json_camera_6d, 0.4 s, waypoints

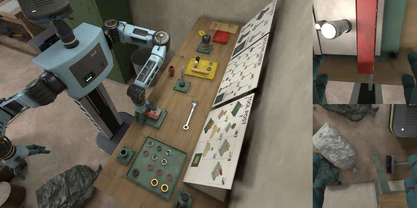R -552 261 759, 9 55 83, 53 -73 44, 112, tips 19 -66 131, 19 66 131, -19 66 131, -19 -66 131. L -68 53 993, 13 49 86, -44 81 -39, 112, tips 18 65 132, 19 -63 132, -19 -62 132, -19 63 132. Base. Camera 1741, -9 -56 -83
{"right": {"position": [-0.552, 0.261, 0.759], "rotation": [-0.846, -0.398, 0.354, 0.526, -0.731, 0.435], "gripper": 0.112, "thumb": [0.019, -0.066, 0.131], "index": [0.019, 0.066, 0.131], "middle": [-0.019, 0.066, 0.131], "ring": [-0.019, -0.066, 0.131]}, "left": {"position": [-0.068, 0.053, 0.993], "rotation": [0.890, 0.329, -0.317, -0.439, 0.808, -0.394], "gripper": 0.112, "thumb": [0.018, 0.065, 0.132], "index": [0.019, -0.063, 0.132], "middle": [-0.019, -0.062, 0.132], "ring": [-0.019, 0.063, 0.132]}, "base": [0.000, 0.000, 0.000]}

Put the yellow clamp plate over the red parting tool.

{"right": {"position": [-0.552, 0.261, 0.759], "rotation": [-0.846, -0.397, 0.355, 0.526, -0.730, 0.436], "gripper": 0.112, "thumb": [0.019, -0.066, 0.131], "index": [0.019, 0.066, 0.131], "middle": [-0.019, 0.066, 0.131], "ring": [-0.019, -0.066, 0.131]}, "left": {"position": [-0.069, 0.044, 0.981], "rotation": [0.899, 0.313, -0.306, -0.419, 0.816, -0.399], "gripper": 0.091, "thumb": [0.019, 0.053, 0.131], "index": [0.019, -0.053, 0.131], "middle": [-0.019, -0.054, 0.131], "ring": [-0.019, 0.054, 0.132]}, "base": [0.000, 0.000, 0.000]}
